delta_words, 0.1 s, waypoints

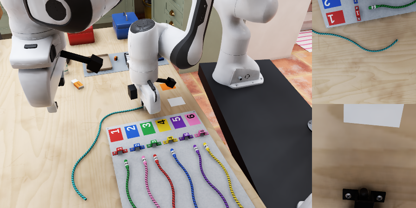R -37 576 707, 0 100 0, 37 0 -93, 8. L -217 349 469, 0 100 0, 11 0 -99, 80. Camera 592, 0 63 78, 100 0 0

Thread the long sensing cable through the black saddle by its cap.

R right 3 down 1 away 1 ccw 2 open 22
